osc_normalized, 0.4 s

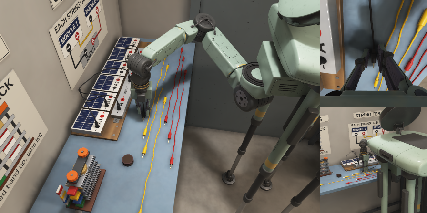R 658 13 22, 0 0 -100, -99 -13 0, 20. Camera 499 699 806, 8 -67 -74, -99 -12 -1

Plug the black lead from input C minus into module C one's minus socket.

[-0.001, 0.001, -0.004, -0.001, 0.007, 0.009, 0.86]
